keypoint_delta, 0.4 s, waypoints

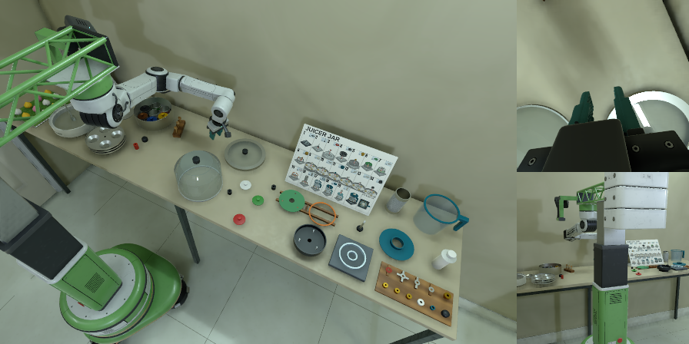R -171 1047 1048, -21 95 22, 71 0 70, 32. Base. Camera 1977, 3 79 62, 100 -4 0

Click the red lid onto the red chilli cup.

R572497374516506504532507481 B500500500
